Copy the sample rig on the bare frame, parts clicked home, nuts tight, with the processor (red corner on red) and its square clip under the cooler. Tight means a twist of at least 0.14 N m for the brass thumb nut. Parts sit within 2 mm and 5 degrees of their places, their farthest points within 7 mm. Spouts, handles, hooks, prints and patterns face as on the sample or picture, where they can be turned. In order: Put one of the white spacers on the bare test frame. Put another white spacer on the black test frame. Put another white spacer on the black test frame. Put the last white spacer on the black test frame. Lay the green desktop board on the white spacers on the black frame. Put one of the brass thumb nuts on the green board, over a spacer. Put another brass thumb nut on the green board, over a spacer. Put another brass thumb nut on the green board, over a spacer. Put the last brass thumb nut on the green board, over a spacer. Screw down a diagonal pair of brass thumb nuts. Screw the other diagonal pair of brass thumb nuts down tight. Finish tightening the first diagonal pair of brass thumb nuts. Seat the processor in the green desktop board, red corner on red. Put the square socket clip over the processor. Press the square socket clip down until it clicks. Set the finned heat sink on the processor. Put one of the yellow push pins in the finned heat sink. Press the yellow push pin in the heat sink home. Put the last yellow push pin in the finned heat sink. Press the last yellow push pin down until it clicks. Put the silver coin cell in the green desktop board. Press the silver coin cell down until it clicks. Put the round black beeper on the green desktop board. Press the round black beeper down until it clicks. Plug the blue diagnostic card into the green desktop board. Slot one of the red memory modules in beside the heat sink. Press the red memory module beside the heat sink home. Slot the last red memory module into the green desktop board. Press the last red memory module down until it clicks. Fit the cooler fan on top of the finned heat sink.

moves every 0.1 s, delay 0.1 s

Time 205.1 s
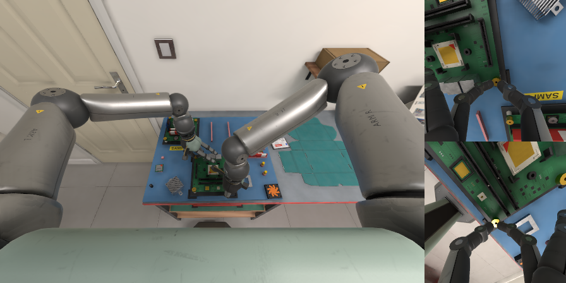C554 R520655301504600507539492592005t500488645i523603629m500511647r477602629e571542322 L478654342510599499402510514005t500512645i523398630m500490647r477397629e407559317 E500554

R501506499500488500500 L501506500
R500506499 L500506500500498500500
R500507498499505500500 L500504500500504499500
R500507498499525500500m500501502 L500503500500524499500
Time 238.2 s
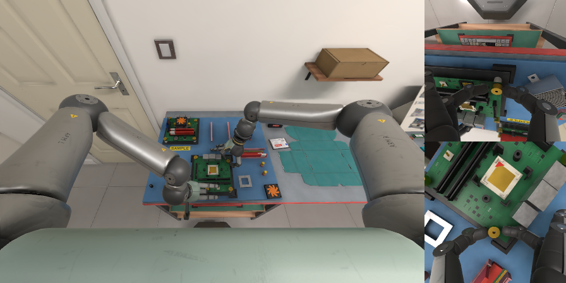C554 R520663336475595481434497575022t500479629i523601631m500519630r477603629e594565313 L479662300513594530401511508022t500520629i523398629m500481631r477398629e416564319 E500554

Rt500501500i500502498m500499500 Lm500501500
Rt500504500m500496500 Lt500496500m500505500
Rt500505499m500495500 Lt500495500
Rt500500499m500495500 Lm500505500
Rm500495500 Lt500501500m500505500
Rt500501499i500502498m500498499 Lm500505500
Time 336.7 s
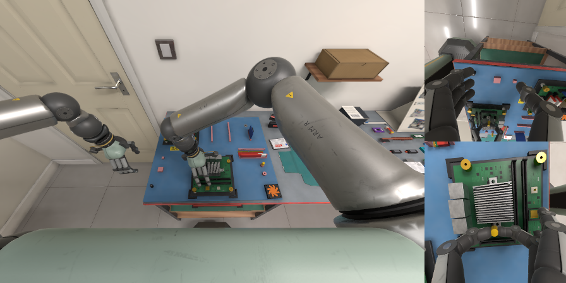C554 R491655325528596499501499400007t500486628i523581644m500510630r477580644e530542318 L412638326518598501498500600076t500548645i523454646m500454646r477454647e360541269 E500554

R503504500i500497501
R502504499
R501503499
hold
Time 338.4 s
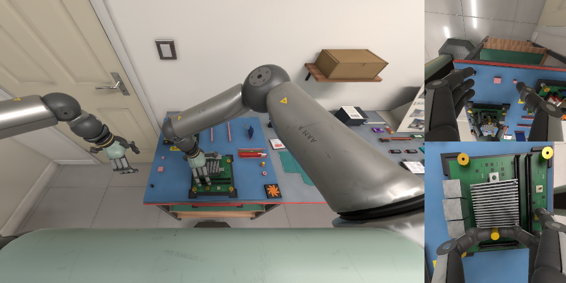C554 R491659327528596497501497400007t500486627i523577645m500511629r477579644e529546319 L412638327518598501498500600076t500548645i523454646m500454646r477454647e360541270 E500554

R503498498500500499500
R503493498
R502487498
R501481498
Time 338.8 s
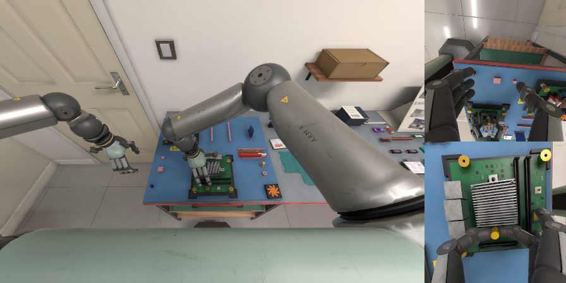C554 R492657326529596497501497400007t500486628i523577645m500511630r477578645e529545318 L412638326518598500498500600076t500548645i523454646m500454646r477454647e360541269 E500554

R501478499
R501481499
R501486499
R501493499
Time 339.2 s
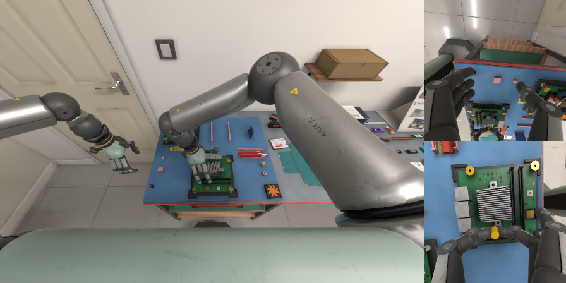C554 R492649326529596497501497400007t500486628i523577645m500511630r477578645e531539318 L412638326518598501498500600076t500548645i523454646m500454646r477454647e359541269 E500554

hold
R501499499
hold
hold
R508500499 Lt500503500i500497500m500497500r500497500
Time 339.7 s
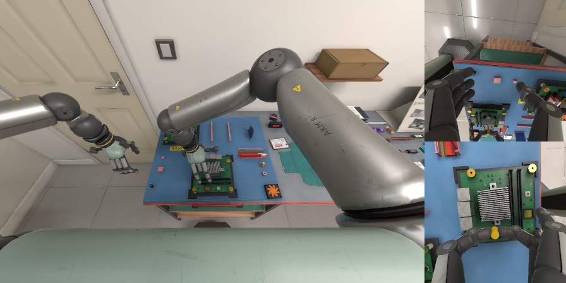C554 R492648326529596497501497400007t500486628i523577645m500511630r477578645e531538318 L412638326518598501498500600076t500548645i523454646m500454646r477454647e360541269 E500554

R516500499
R528499500 Li500497500m500497500
R539499500e530492506 L503499499
R545499500 L508499499500497501500
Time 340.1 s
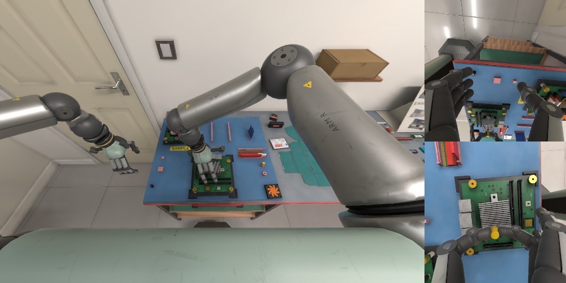C554 R500648326529596497501497400007t500486628i523577645m500511630r477578645e537537320 L412638326518598501498500600081t500550645i523452647m500452647r477452647e360541269 E500554

R547499499 L515499499500493502500
R546500499 L528499499499486503500
R546500500 L540500499498479504500
R546499500 L552500500498472505500
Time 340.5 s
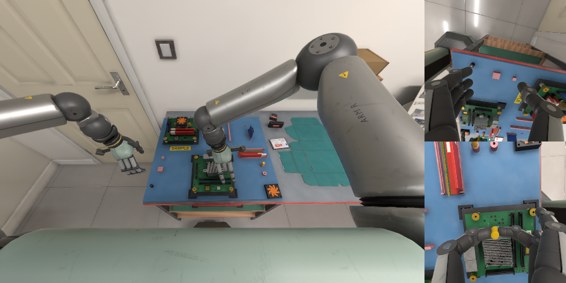C554 R520648326529596497501497400007t500486628i523577645m500511630r477578645e554534322 L421638326515599502483501598082t500551645i523451647m500451646r477451647e362540274 E500554

R546499500e537493497 L561501499497467506500
R547500500e536493495 L567500499496465505500
R546500499e536494493 L568500499496464505500
R546499499e537495491 L567501499495463504500
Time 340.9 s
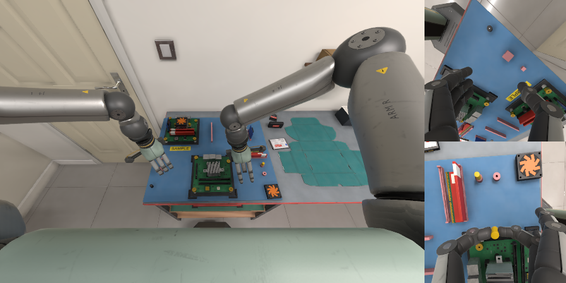C554 R539648325529596497501496400007t500486628i523577645m500511630r477578645e571531320 L447639326506600502439502579082t500551645i523451647m500451646r477451647e377537296 E500554

R545499500e537495489 L566500499495464503500
R546499499e538496487 L567500500494464502500
R546499499e541504485 L565501500494464501500
R546499500e545508482 L561501499495466500500e553507520
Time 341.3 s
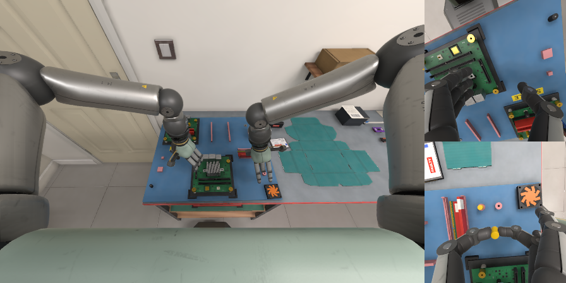C554 R558648325529596497501496400007t500486628i523577645m500511630r477578645e587529315 L475639326502600495407504537082t500551645i523451647m500451646r477451647e404538315 E500554

R546500500 L553501499495471500500e547501513
R545499499 L542501500496479499500e537503508
R544498499e538509476 L531503499498486499500
R538498500501500499500e533511478 L516506499500493499500
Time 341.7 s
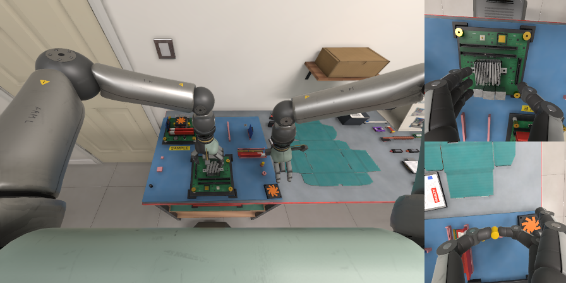C554 R578647325528596497501496400007t500486628i523577645m500511630r477578645e605530306 L496640326505599489400505499082t500551645i523451647m500451646r477451647e424540322 E500554

R532500499 L505508499
R523499500 L500505500
R513498500
R505498499
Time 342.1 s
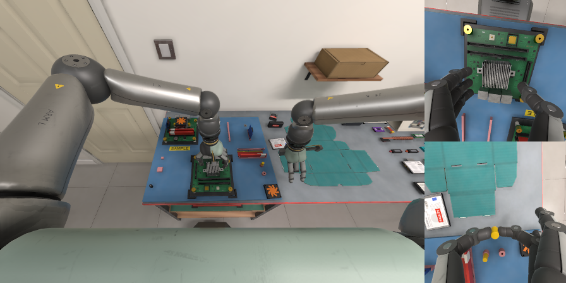C554 R591648325529596497501497400007t500486628i523577645m500511630r477578645e617533297 L500643326506599490400505495082t500551645i523451647m500451646r477451647e428543323 E500554

hold
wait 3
R498499499 L498499498
R497499499 L497500498
hold
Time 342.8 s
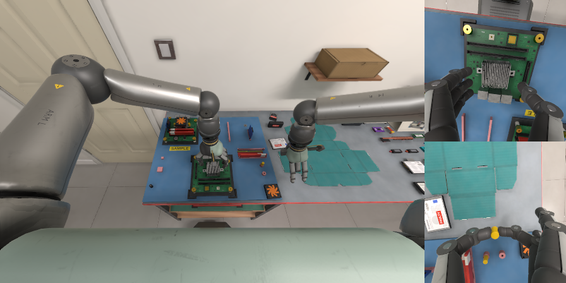C554 R592648325529596497501497400007t500486628i523577645m500511630r477578645e618533296 L499643326506599490400506495082t500551645i523451647m500451646r477451647e428543323 E500554

hold
L499499499
hold
L500502498
L501507497499499500500
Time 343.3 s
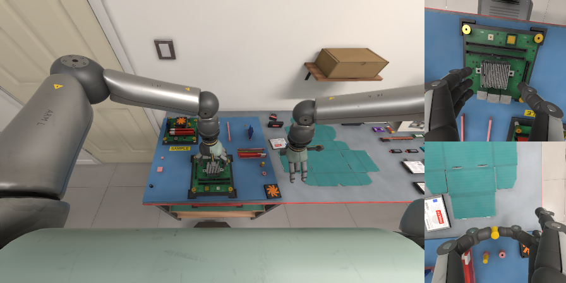C554 R592648325529596497501497400007t500486628i523577645m500511630r477578645e618533296 L499643326506599490400506495082t500551645i523451647m500451646r477451647e427543323 E500554

L501513496499499499500
L500517496
L499517497
L500514497
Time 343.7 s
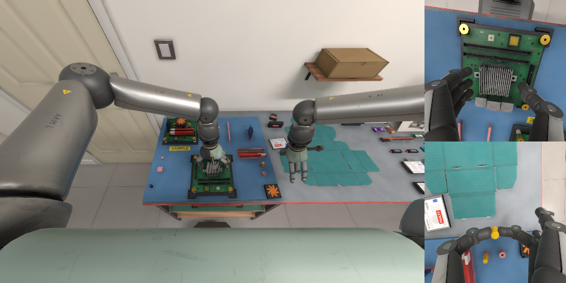C554 R592648325529596497501497400007t500486628i523577645m500511630r477578645e618533296 L500649324507599489400506494082t500551645i523451647m500451646r477451647e428547323 E500554

L500509498500500500500
hold
hold
hold
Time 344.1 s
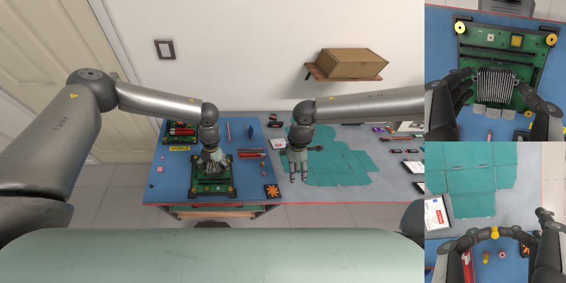C554 R592648325529596497501497400007t500486628i523577645m500511630r477578645e618533296 L500653324507599489400506494082t500551645i523451647m500451646r477451647e429550323 E500554

Lt500495500i500503500m500503500r500503500
Lt500493500i500505500m500505500r500505500
Lt500494500i500505500m500505500
Li500505500m500505500r500505500
Li500505500m500505500r500505500
Li500505500m500505500r500505500
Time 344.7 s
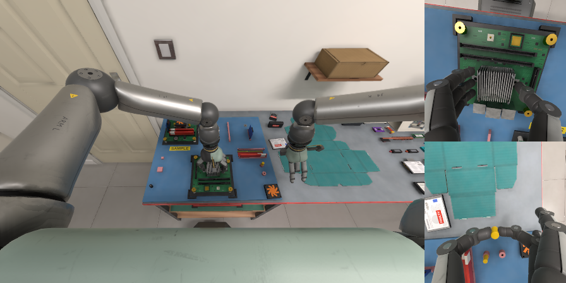C554 R592648325529596497501497400007t500486628i523577645m500511630r477578645e618533296 L500653324507599489400506494071t500545645i523457646m500457646r477457647e429550323 E500554

Lt500497500i500505500m500505500r500505500
Lt500495500i500505500m500505500r500505500
Lt500495500i500505500m500505500r500505500
Lt500495500i500505500m500505500r500505500
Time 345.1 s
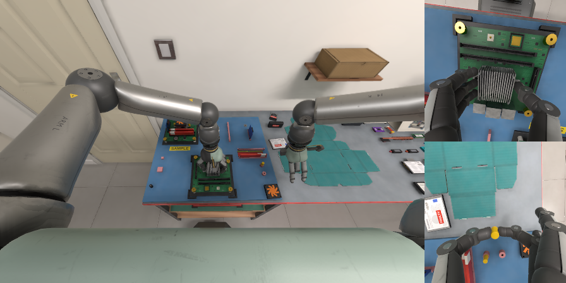C554 R592648325529596497501497400007t500486628i523577645m500511630r477578645e618533296 L500653324507599489400506494063t500542645i523462647m500462646r477462647e429550323 E500554

Lt500495500i500505500m500505500r500500499
Lt500501500i500501500m500499500r500499500
Lt500491499i500504499m500504499r500505499
Lt500480497i500509499m500510499r500511499
Lt500471493i500514498m500515498r500516498
hold
L499498499t500472492i500516497m500516497r500516497
L499494499
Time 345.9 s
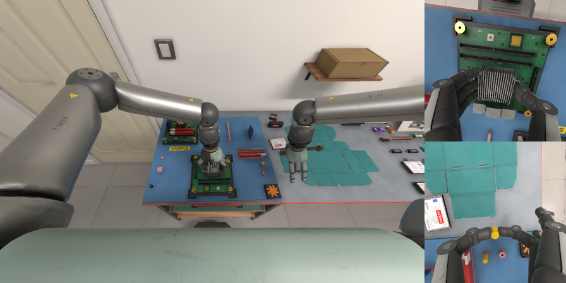C554 R591648325529596497501497400007t500486628i523577645m500511630r477578645e618533296 L500653324507599489400506494057t500539645i523465647m500465647r477464646e429550323 E500554

L499492499502501500500
L499494500504502501500
L499496500506502501500
L499497500507502501500
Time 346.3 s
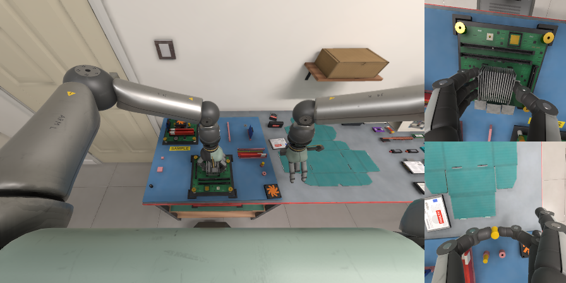C554 R592648325529596497501497400007t500486628i523577645m500511630r477578645e618533296 L500651324506600492400505496056t500538645i523465647m500465647r477464646e429548323 E500554

L499498500506502501500
L499499500504501501500
hold
hold
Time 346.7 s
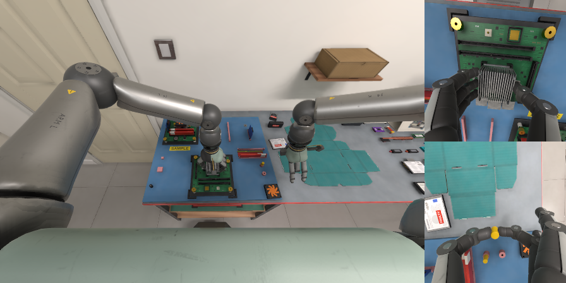C554 R591648325529596497501497400007t500486628i523577645m500511630r477578645e618533296 L500650325504600500400504498056t500538645i523465647m500465647r477464646e430547323 E500554

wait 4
L500500498500499499500
L500502498500498499500
L500504498
L499507499
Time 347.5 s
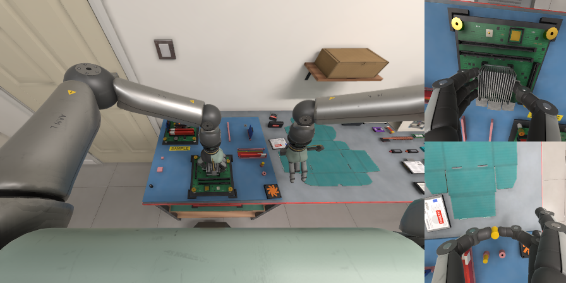C554 R591648325529596497501497400007t500486628i523577645m500511630r477578645e618533296 L500651325505600500400505497056t500538645i523465647m500465647r477464646e430547323 E500554

L499507499
L499506499
hold
hold
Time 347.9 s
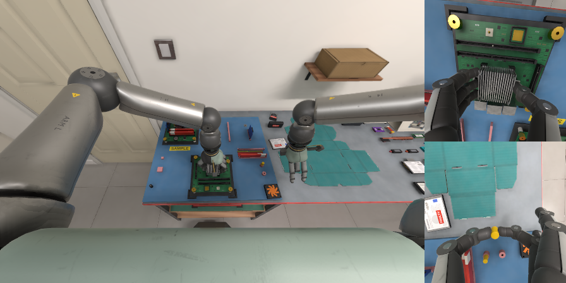C554 R591648325529596497501497400007t500486628i523577645m500511630r477578645e618533296 L500654325505600500400505497056t500539645i523466646m500465646r477464646e430549323 E500554

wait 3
Lt500485498i500508499m500508499r500508499
R499499499 L499501499t500499500i500501500m500501500r500501500
Lt500501500i500499500m500499500r500499500
hold
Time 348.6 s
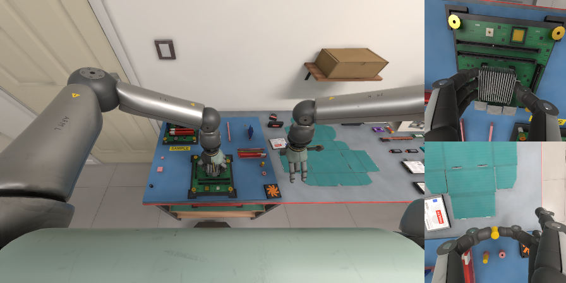C554 R592648325529596497501497400007t500486628i523577645m500511630r477578645e618533296 L500654325506600500400506497059t500540645i523465646m500464646r477464646e430549324 E500554

Lt500500499i500499500m500499500r500499500
L498499498t500501500i500499500m500499500r500499500
L498495498t500504500i500494500m500494500r500495500
L499490499t500508500i500489500m500490500r500491500
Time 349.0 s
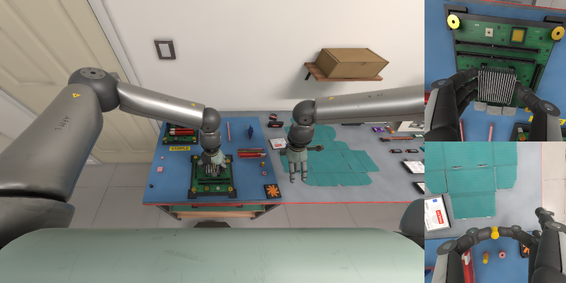C554 R591648325529596497501497400007t500486628i523577645m500511630r477578645e618533296 L500654325505600500400505497062t500542644i523463646m500463646r477462646e430549323 E500554

L499483499t500510500i500487500m500488500r500489500e499486500
L499477499t500507500i500491500m500492500
L500475500
L499479499
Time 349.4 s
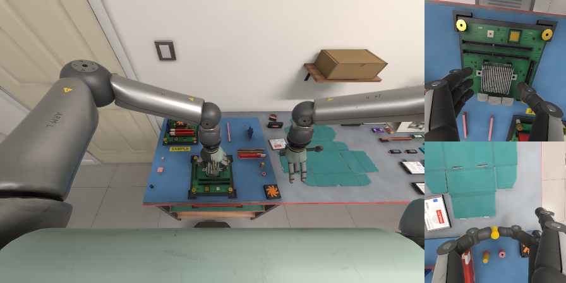C554 R591649325529596497501497400007t500486628i523577645m500511630r477578645e617534297 L500647325505600500400505497081t500550644i523451647m500452646r477452646e430545323 E500554

L499483500
L499490498
hold
L499498499
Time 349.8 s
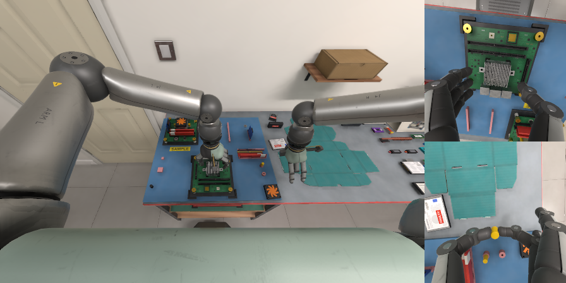C554 R591649325529596497501497400007t500486628i523577645m500511630r477578645e617534297 L500641324505600500400505497082t500551645i523451646m500451646r477451646e429541323 E500554

hold
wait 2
R493498499t500516489m500474482 L497494499
R485497499500500501500t500515490m500476484 L493490499501502500500
R471497498t500514491m500477485 L478492500502511500500
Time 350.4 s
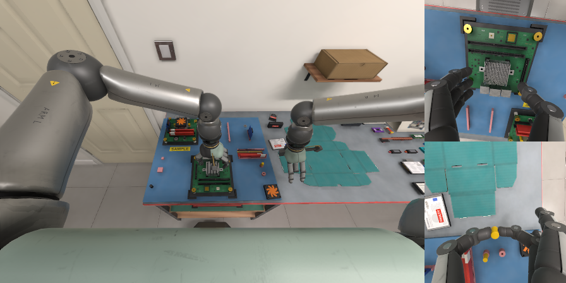C554 R590649325529596497501497400007t500486628i523577645m500511630r477578645e617534297 L499639325505600500400505497082t500551645i523451646m500451646r477451646e428541323 E500554

R457497498499500501500m500478486 L462497499502520500500
R443498498499500502500m500479486 L447499500503528500500
R435499499499500502500t500513492m500479487e456502530 L439500500504532500500e447490482
R431499498499500502500m500480487e449502530 L435499499504535500500e441490475
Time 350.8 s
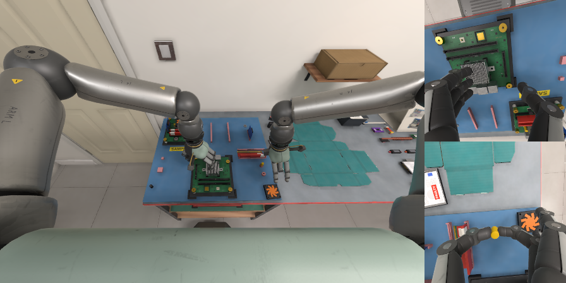C554 R570648325526596496501496400007t500486628i523577645m500510630r477578645e607534306 L482638325505600502404504529082t500551645i523451646m500451646r477451646e414537319 E500554

R430499497499500503500e448504527 L434499499504536499500e437494466
R431499497499501503500 L434499499503537498500e436498459
R433499498499501503500 L436499499503536498500e441501454
R432499498499500503500e444504514 L435500499504536498500e446505449
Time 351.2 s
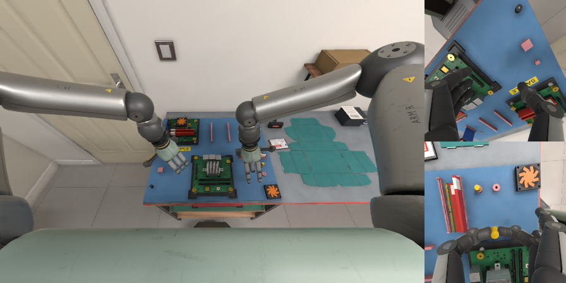C554 R541648325523597495500494400007t500486628i523577645m500510630r477578645e585536317 L454638326509599505433503574082t500551645i523451646m500451646r477451646e388535305 E500554

R433499498499500503500e439497509 L437500500503535497500
R433499498e441500505 L442499500502533497500e461516451
R436499498500500503500e447508502 L450499500502529497500
R439501498e450510499 L459500500502524498500
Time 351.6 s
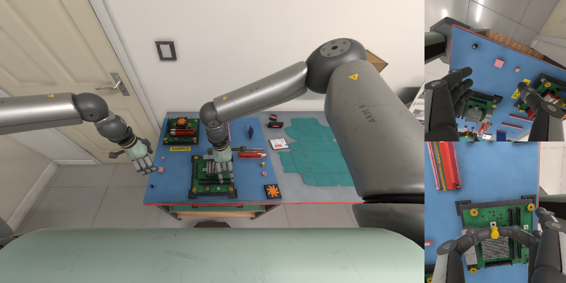C554 R511648325520598493500493400007t500486628i523577645m500510630r477578645e560536322 L428638326516599503477501597082t500551645i523451646m500451646r477451646e367538282 E500554

R449504499499500503500e455510496 L470500500502518499500
R464512499e466515496 L481501499501510500500
R481520499 L490501500
R493519499 L497501499
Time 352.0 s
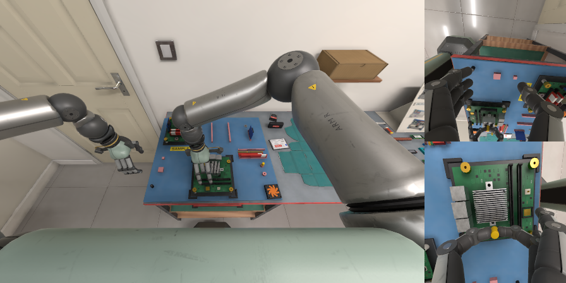C554 R492652325518598492500492400007t500486628i523577645m500510630r477578645e542540321 L416639327519598501498499600082t500551645i523451646m500451646r477451646e361541272 E500554

R499513499
R502506499
hold
hold
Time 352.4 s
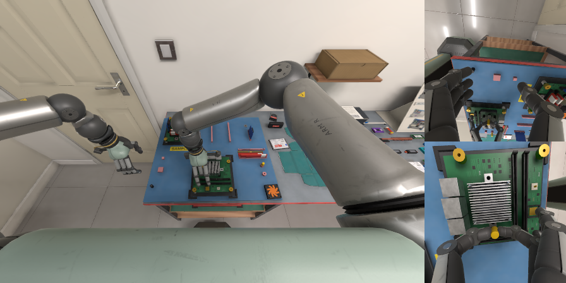C554 R490657325517598493500492400007t500486628i523577645m500510630r477578645e538545321 L415639326518598501498499600082t500551645i523451646m500451646r477451646e360541271 E500554

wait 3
L502499499500501500500
R503500499 L503498500
L503498500500500500500
hold
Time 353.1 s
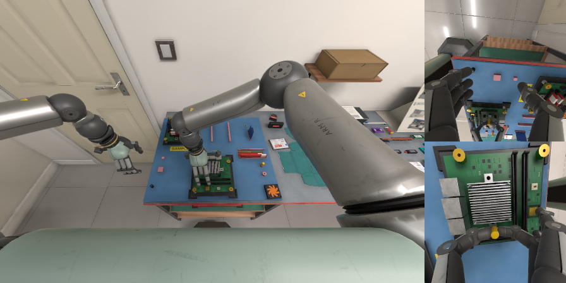C554 R491657325517598493500492400007t500486628i523577645m500510630r477578645e539545321 L416639327518598501499499600082t500551645i523451646m500451646r477451646e361541272 E500554

hold
R501499499
Rt500512493m500482489
R502500500501500500500t500509495m500485492
R503501500503500500500t500507496m500488494
R504503500t500506497m500490495
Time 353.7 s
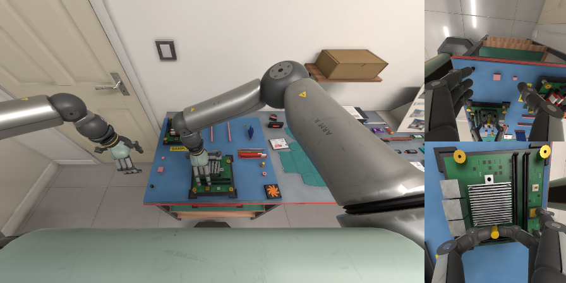C554 R491657326517598494500494400007t500486628i523577645m500510630r477578645e539545321 L416639327518598501499499600082t500551645i523451646m500451646r477451646e361541272 E500554

R503504500t500505497m500492496
R501503500t500504498
Rm500493497
Ri500501500m500494497
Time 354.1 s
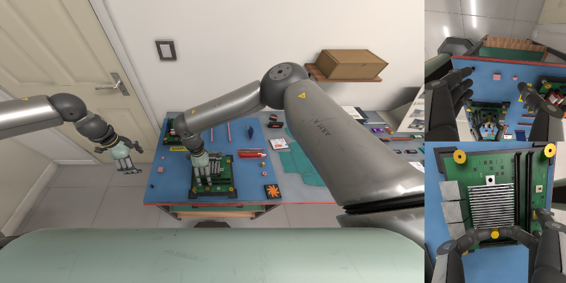C554 R492658326517598495500495400008t500485629i523577645m500511631r477578645e539546321 L416639327518598501499499600082t500551645i523451646m500451646r477451646e361541272 E500554

Rt500504498i500502499r500502499
Ri500503499r500503499
Rt500503498i500504498m500494497r500504498
Ri500504498r500504498
Ri500504498r500503498
Rm500495497r500503498
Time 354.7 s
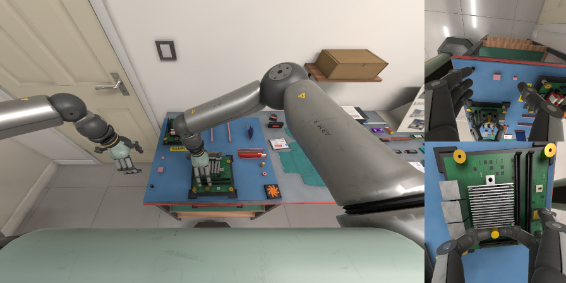C554 R492658326517598495500495400008t500485629i523582643m500511631r477582643e539546321 L416639327518598501499499600082t500551645i523451646m500451646r477451646e361541272 E500554

R501501499t500503499i500503499r500503499
R501503499i500502499
R501505499r500502499
R501505499
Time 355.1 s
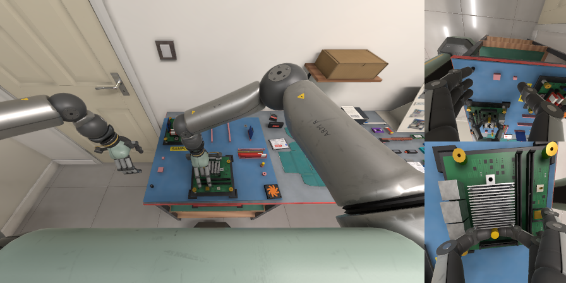C554 R492659326517598495500495400008t500485628i523585642m500511630r477585642e539546321 L416639327518598501499499600082t500551645i523451646m500451646r477451646e361541272 E500554

R501504498
hold
hold
R502500498
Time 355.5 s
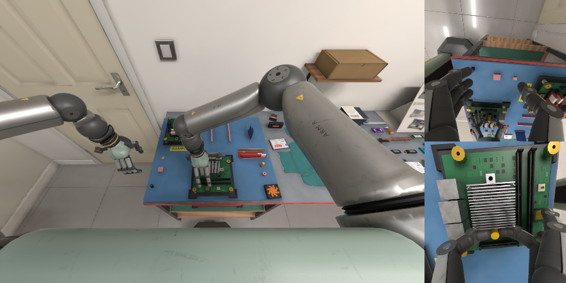C554 R491660326517598495500495400008t500485628i523585642m500511630r477586641e539547321 L416639327518598501499499600082t500551645i523451646m500451646r477451646e361541272 E500554

R502498498
R502498498
hold
R502500498
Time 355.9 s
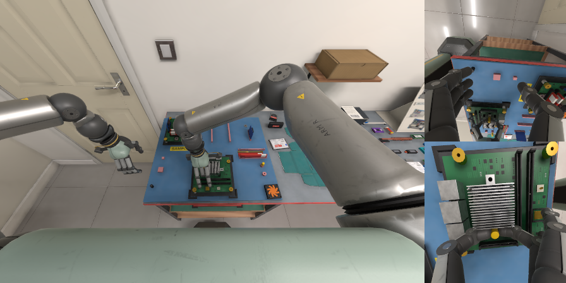C554 R492659326517598495500495400008t500485628i523585642m500511630r477586641e539547321 L416639327518598501499499600082t500551645i523451646m500451646r477451646e361541272 E500554

R501502498
R501503498
R501504498
R501505499
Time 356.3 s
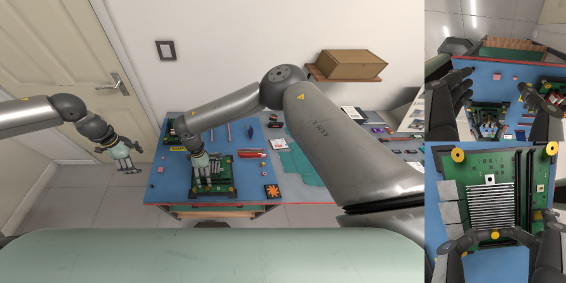C554 R492660326517598495500495400008t500485628i523585642m500511630r477586641e539547321 L416639327518598501499499600082t500551645i523451646m500451646r477451646e361541272 E500554

R501505499
hold
R502504498
hold
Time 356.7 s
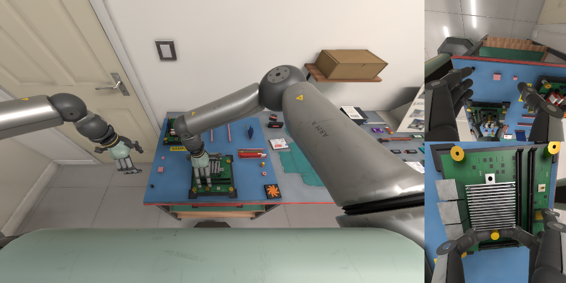C554 R492660326517598495500495400008t500486628i523585642m500511629r477586641e539547321 L416639327518598501499499600082t500551645i523451646m500451646r477451646e361541272 E500554

hold
R502501498
R502498498
L501499499
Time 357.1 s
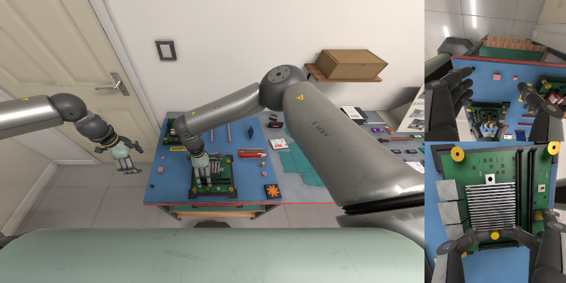C554 R492660326517598495500495400008t500485628i523585642m500511630r477586641e539547321 L416639327518598501499499600082t500551645i523451646m500451646r477451646e361541272 E500554

R502500499
R502501499
R502502499
R502504499
